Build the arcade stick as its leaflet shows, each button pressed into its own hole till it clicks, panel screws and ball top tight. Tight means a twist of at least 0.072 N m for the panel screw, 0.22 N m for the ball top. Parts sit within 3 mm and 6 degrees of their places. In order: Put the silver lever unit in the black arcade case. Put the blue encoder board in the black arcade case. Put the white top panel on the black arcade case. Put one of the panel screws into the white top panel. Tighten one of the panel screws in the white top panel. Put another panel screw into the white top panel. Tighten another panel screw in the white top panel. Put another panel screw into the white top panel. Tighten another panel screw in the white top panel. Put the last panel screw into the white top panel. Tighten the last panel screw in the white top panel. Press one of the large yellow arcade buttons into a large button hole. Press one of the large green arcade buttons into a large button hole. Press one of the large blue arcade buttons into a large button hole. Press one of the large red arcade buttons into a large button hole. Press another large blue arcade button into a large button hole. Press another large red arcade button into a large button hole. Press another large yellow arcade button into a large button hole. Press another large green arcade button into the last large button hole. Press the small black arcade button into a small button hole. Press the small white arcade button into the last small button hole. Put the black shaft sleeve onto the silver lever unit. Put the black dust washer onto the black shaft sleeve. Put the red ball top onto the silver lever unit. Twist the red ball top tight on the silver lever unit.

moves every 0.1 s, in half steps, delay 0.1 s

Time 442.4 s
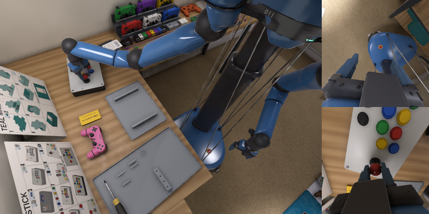C561 R409716409501600501572499570033e488659396 L639756313500600500411500546094e674673381

R502498499500604503500
R502498499501604502500
R500498500500604500500
R500498500500606500500
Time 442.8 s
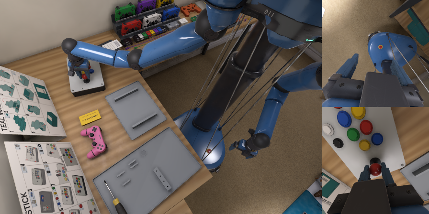C561 R409716409500600501600500498033e488659396 L639756313500600500411500546094e674673381

R500498500500606500500
R500498500500604500500
R502498499500596500500
R502498499500560500500
